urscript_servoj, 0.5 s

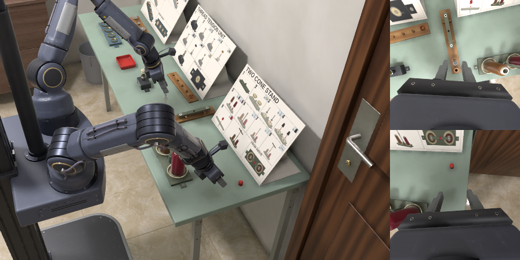R joints 27 44 17 110 69 -15 74, 534 -258 123, 49 9 -87, 18 -98 -1, 59. L joints 17 33 18 110 124 -27 27, 508 210 197, 33 -9 -94, -26 -97 0, 34. Torso joints 574. Base. Camera 14 -1174 1302, 31 67 -67, 92 -39 4
servoj([0.4771, 0.7643, 0.2906, 1.9159, 1.2043, -0.2593, 1.2844]) # right
rq_move(119) # right
servoj([0.2912, 0.5797, 0.3160, 1.9201, 2.1703, -0.4794, 0.4630]) # left
rq_move(177) # left
set_torso([0.574])
set_base([0.000, 0.000, 0.0000])

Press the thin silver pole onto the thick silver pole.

servoj([0.4766, 0.7645, 0.2900, 1.9154, 1.2053, -0.2590, 1.2836]) # right
servoj([0.2661, 0.6158, 0.2704, 1.9253, 2.1161, -0.4355, 0.5171]) # left
set_base([0.000, 0.000, 0.0001])
